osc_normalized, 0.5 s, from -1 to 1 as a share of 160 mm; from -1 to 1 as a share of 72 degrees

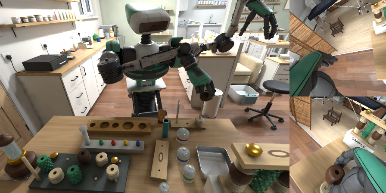R 436 206 201, -6 32 -95, 98 18 -1, 41, tips 15 18 124, 23 74 125, 7 74 126, -10 42 56, -22 42 51. L 342 448 431, 0 0 -100, -95 -30 0, 96, tips 15 12 123, 21 -106 124, 4 -106 125, -13 -107 122, -28 -104 102. Base. Camera 949 -157 530, -85 13 -51, 17 99 -2

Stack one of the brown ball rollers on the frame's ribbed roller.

[0.002, 0.000, -0.153, 0.000, 0.000, 0.000, 0.46, 0.000, 0.000, 0.000, 0.000, 0.000, 0.000, 0.000, 0.000, 0.000, 0.000, 0.000, 0.000, 0.000, 0.000, 0.000, 0.000, 0.000, 0.000, 0.000, 0.000, 0.000, -1.00, 0.000, 0.000, 0.000, 0.000, 0.000, 0.000, 0.000, 0.000, 0.000, 0.000, 0.000, 0.000, 0.000, 0.000, 0.000, 0.000, 0.000, 0.000]
